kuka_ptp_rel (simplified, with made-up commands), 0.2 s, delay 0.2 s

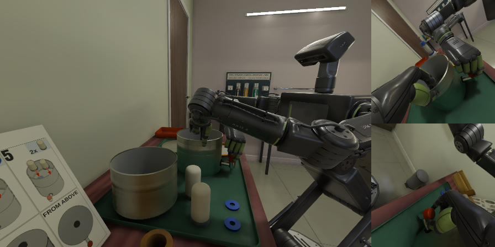R joints 95 44 -92 122 86 -51 -9, 402 -43 75, 21 -2 -98, 9 100 0, 14, tips 16 27 124, 15 68 125, 6 44 64, -10 42 57, -22 41 52. L joints 84 9 -59 50 114 -89 -66, 533 -38 150, -8 -24 -97, 32 91 -26, 0, tips 17 -40 123, 25 -54 125, 9 -53 123, -10 -43 56, -22 -42 51. Torso joints 318. Base. Camera 766 503 359, -28 -93 -23, -96 28 1

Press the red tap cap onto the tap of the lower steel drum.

R: GRIP(16.5)
R: SET_thumb({thumb_x -0.4, thumb_y -12.2, thumb_z 2.4})
R: SET_index({index_x -1.1, index_y 11.7, index_z 2.6})
R: SET_middle({middle_x 0.0, middle_y 0.5, middle_z 1.1})
R: SET_ring({ring_x 0.1, ring_y -1.0, ring_z 1.4})
R: SET_little({little_x 0.3, little_y -1.0, little_z 1.0})
L: PTP_REL {A1 0.06, A2 -0.05, A3 0.02, A4 -0.10, A5 0.00, A6 -0.05, A7 -0.01}
L: GRIP(12.5)
L: SET_thumb({thumb_x -0.8, thumb_y 8.3, thumb_z 0.7})
L: SET_index({index_x -0.1, index_y -8.5, index_z 0.3})
L: SET_middle({middle_x 0.1, middle_y -8.4, middle_z 0.8})
L: SET_ring({ring_x 0.1, ring_y 0.1, ring_z 1.6})
L: SET_little({little_x 0.3, little_y 1.0, little_z 1.5})
